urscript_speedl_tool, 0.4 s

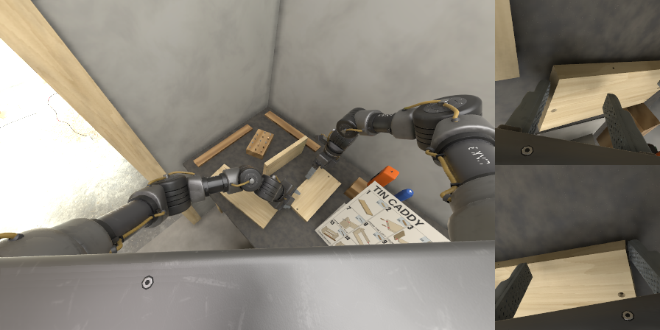R 313 723 413, -23 96 -17, 76 28 59, 107. L 188 722 277, 58 80 12, 57 -51 65, 60. Base. Camera 764, 0 85 53, 100 0 0

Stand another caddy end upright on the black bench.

speedl(in_tool([0.000, -0.033, -0.106, 0.00, 0.00, 0.00]), a=5) # right
rq_move(9) # right
speedl(in_tool([-0.038, 0.058, -0.086, 0.00, 0.00, 0.00]), a=5) # left
rq_move(119) # left
set_base([0.000, 0.000, 0.000])
